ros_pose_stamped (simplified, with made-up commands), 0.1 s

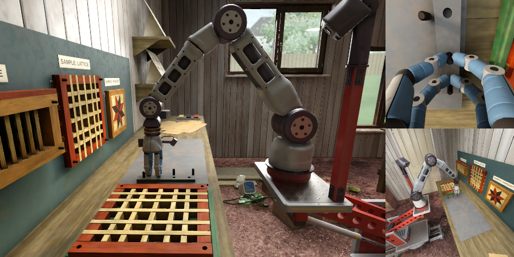R 811 32 893, 0 0 -100, 0 100 0, 4, tips 19 -9 146, 18 11 146, -18 6 145, -18 -5 146. Camera 657 808 1245, 1 -97 -23, -100 -1 0
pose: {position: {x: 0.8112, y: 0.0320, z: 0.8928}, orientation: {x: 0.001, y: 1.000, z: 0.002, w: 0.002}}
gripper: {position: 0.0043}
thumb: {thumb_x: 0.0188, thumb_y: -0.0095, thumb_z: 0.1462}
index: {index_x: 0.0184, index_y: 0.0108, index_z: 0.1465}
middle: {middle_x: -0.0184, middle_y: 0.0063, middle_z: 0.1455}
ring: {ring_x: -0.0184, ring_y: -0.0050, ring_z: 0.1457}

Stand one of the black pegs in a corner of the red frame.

pose: {position: {x: 0.8112, y: 0.0320, z: 0.8958}, orientation: {x: 0.001, y: 1.000, z: 0.002, w: 0.002}}
gripper: {position: 0.0000}
thumb: {thumb_x: 0.0188, thumb_y: -0.0004, thumb_z: 0.1424}
index: {index_x: 0.0184, index_y: -0.0028, index_z: 0.1408}
middle: {middle_x: -0.0184, middle_y: -0.0050, middle_z: 0.1401}
ring: {ring_x: -0.0184, ring_y: 0.0068, ring_z: 0.1403}
